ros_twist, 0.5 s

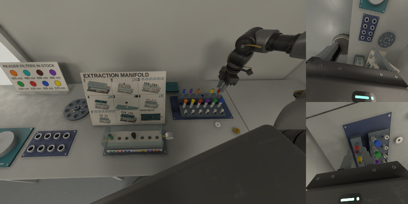R 443 -594 117, 0 0 -100, -94 34 0, 30. L 420 420 380, -1 0 -100, 92 -39 0, 110. Base. Head -21 52. Camera 120 -27 627, 57 -22 -79, -36 -93 0

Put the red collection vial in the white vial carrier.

right_twist: {linear: {x: 0.000, y: 0.000, z: -0.035}, angular: {x: 0.00, y: 0.00, z: 0.00}}
right_gripper: {position: 0.030}
left_twist: {linear: {x: 0.000, y: 0.000, z: 0.000}, angular: {x: 0.00, y: 0.00, z: 0.00}}
left_gripper: {position: 0.110}
cmd_vel: {linear: {x: 0.000, y: 0.000}, angular: {z: 0.000}}
head: {pan: 0.00, tilt: 0.00}
